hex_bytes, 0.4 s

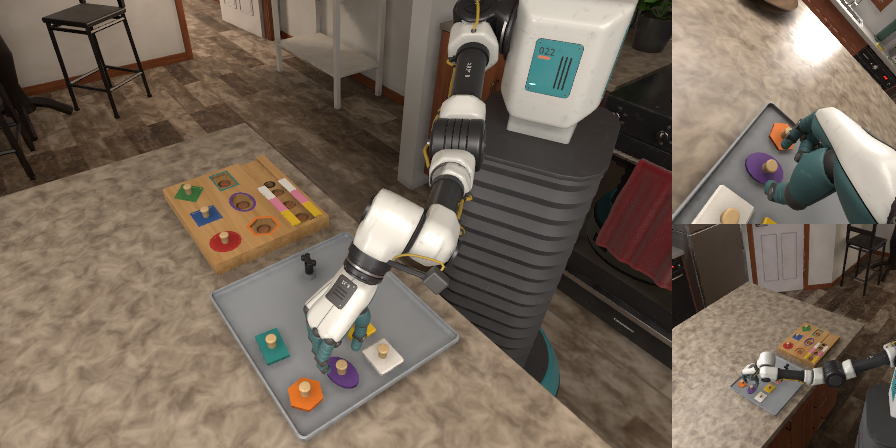R 1 607 421, 0 100 0, -75 0 -66, 28, tips 15 17 125, 15 76 125, 6 44 74, -10 41 66, -22 40 59. Base. Camera 662, -1 64 77, 100 1 0

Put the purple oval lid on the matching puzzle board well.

7FC8028AD7F67F980ECB98008508007FF7BD7FD800800800800800800800800800800800800
